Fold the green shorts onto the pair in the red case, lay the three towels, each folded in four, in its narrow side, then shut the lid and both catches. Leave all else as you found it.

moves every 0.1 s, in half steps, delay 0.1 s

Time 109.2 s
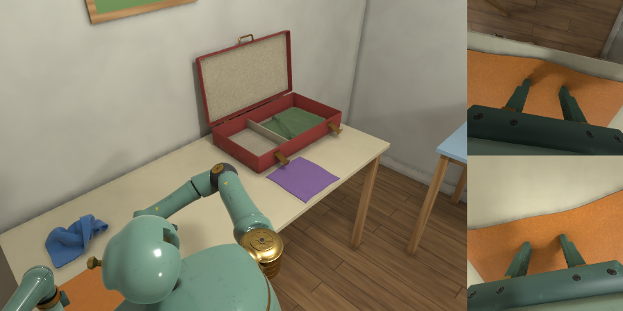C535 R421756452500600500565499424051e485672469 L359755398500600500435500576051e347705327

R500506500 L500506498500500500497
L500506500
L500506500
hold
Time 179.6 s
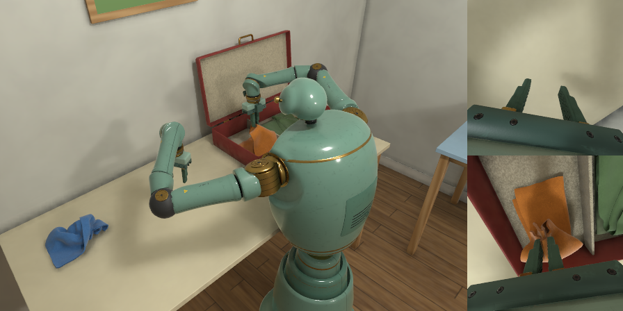C535 R518717624505600494579500562010e587652623 L437715522497600503406496534049e440681451

R513480481496498498500
R511484483
R507490488498498498500
hold
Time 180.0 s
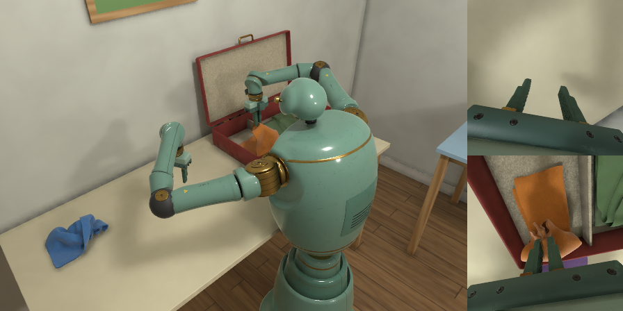C535 R520714621506600493578500563010e589650623 L437715522497600503406496534049e440681451

hold
hold
hold
hold
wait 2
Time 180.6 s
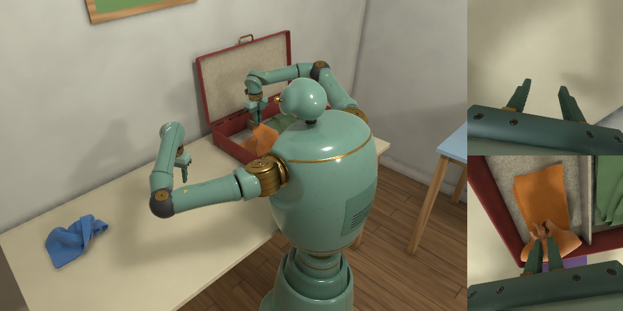C535 R520714621506599492578500563010e589650622 L437715522497600503406496534049e440681451

R494506506502500500500
R489512513504500502500
R485514519504500504500
R483516521504500504500
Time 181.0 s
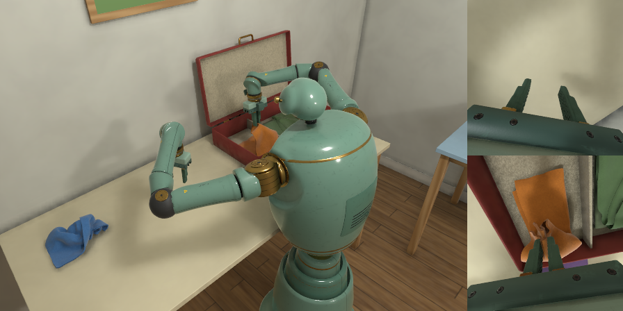C535 R518715623505600494578500563010e588651622 L437715522497600503406496534049e440681451

R481522521506500504500
R481526523506500504500
R481526523506500504500
R481530523506500504500
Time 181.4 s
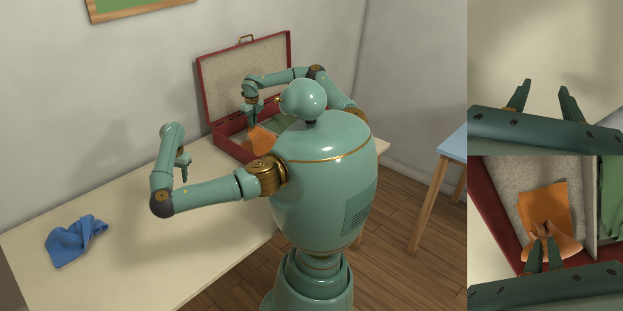C535 R514721628502600497578500563010e585654623 L437715522497600503406496534049e440681451

R481532521506500504500
R483532521
R483534519
R485534517
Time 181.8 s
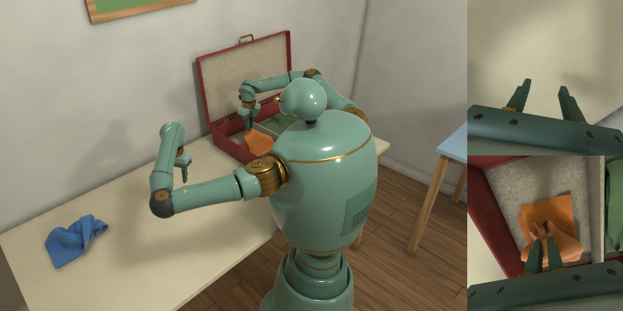C535 R510728633500600499578500563010e581659622 L437715522497600503406496534049e440681451

R487534515
R489532513
R491530512502500500500
R492528510
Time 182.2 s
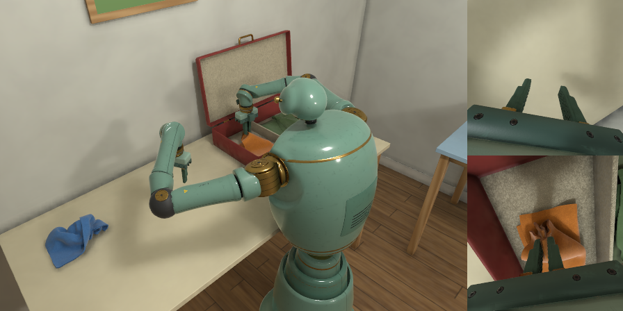C535 R507736636500600499578500563010e576664622 L437715522497600503406496534049e440681451

R494526508
R496520506
R498510502
hold
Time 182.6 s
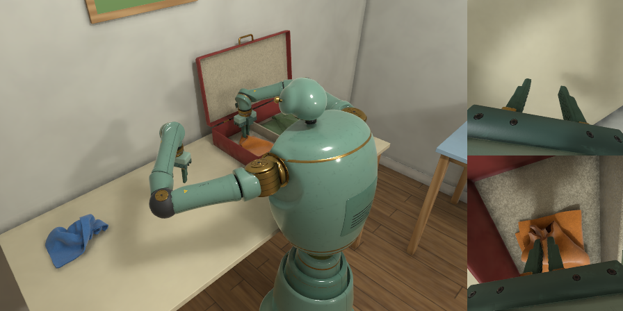C535 R505741638500600500578500563010e574668621 L437715522497600503406496534049e440681451

hold
hold
R506490492504498504500
R511478487508498506500
R515470483510500508500
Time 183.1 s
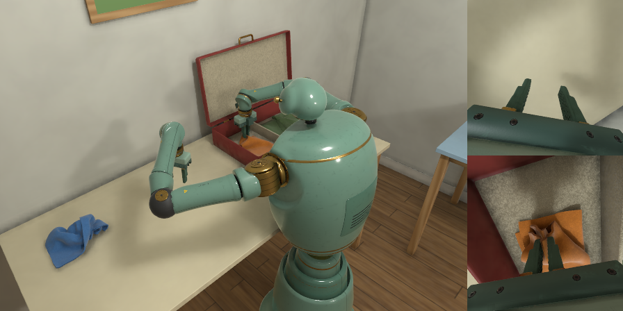C535 R506740637499600501578500563010e575667622 L437715522497600503406496534049e440681451

R517470479511500511500
R519468477511498511500
R521464475513498511500
R521462473515498513500
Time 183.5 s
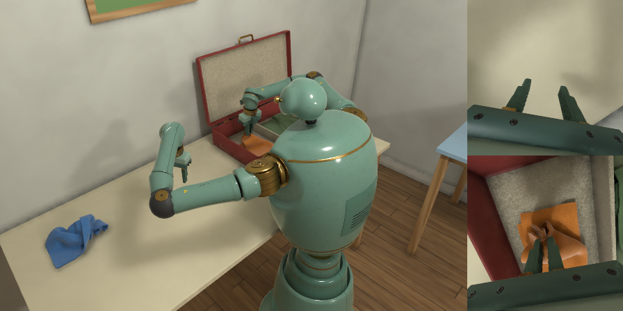C535 R509734633491599510577501563010e585662624 L437715522497600503406496534049e440681451

R523464471515498513500
R526466469515498513500
R526468469515500513500
R526470469515500513500e536474498
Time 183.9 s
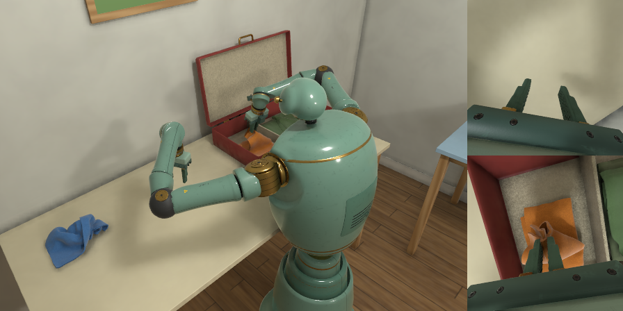C535 R515726627480596522576501565010e595656626 L437715522497600503406496534049e440681451

R528472467515500513500
R528474467515500513500
R528476469513500511500
R527478471513500511500
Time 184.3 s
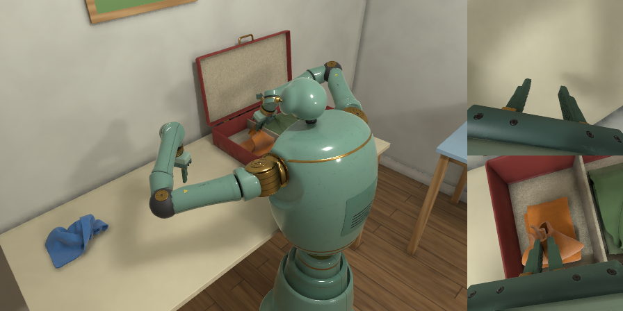C535 R521719620470589533576501565010e603651625 L437715522497600504406496534049e440681451

R525480473511500511500
R523482473512500509500
R523486475512500509500
R521488477510500508500
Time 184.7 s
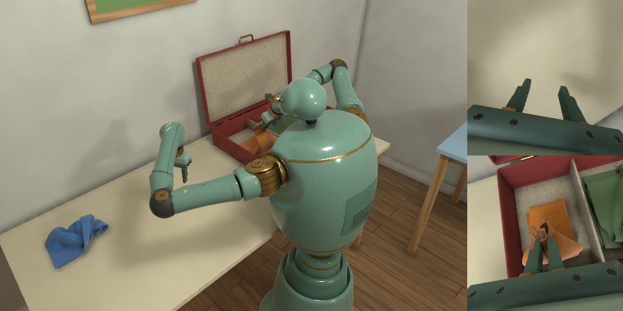C535 R526715614463583542576501565010e608649624 L437715522497600503406496534049e440681451

R519490479508500506500
R515494483508500504500
R511496487508500504500
R506496492
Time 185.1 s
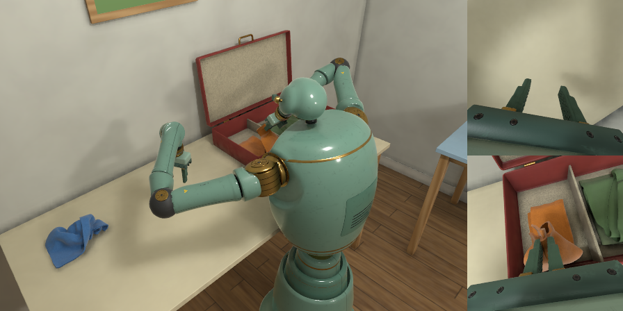C535 R531713609459578547576501565010e610648624 L437715522497600503406496534049e440681451

hold
hold
hold
hold
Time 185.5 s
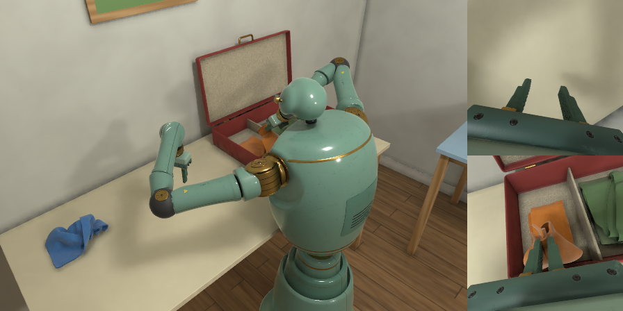C535 R531712608458577548576501565010e609647624 L437715522497600503406496534049e440681451

hold
hold
R496508506
R489514511498500500500e494506502
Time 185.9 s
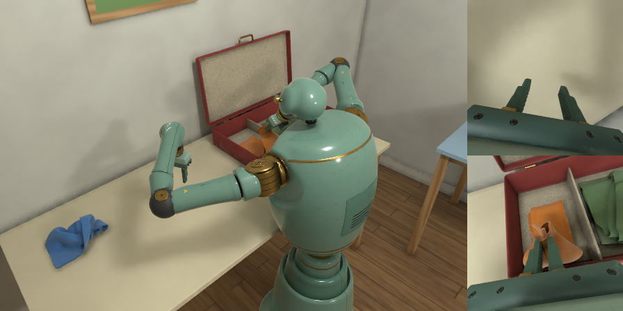C535 R531712608458577548576501565010e609647624 L437715522497600503406496534049e440681451

R485518517498500498500e490504502
R481520521498500498500
R479524523498500498500
R479526525498500498500
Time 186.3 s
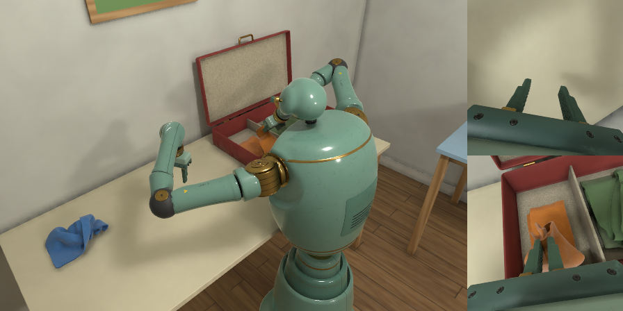C535 R528716612459578547576501565010e607649624 L437715522497600503406496534049e440681451

R477526527496500498500
R475526527496500498500
R475528527496500498500
R477528527496500498500
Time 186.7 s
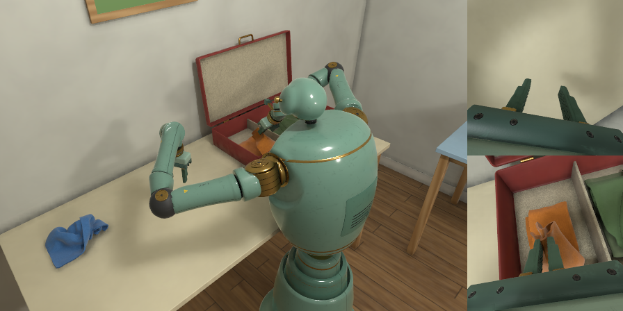C535 R523723618461580545576501565010e604654626 L437715522497600503406496534049e440681451

R479528525496500496500
R479528525494500494500
R479526525492500494500
R481526523492500494500
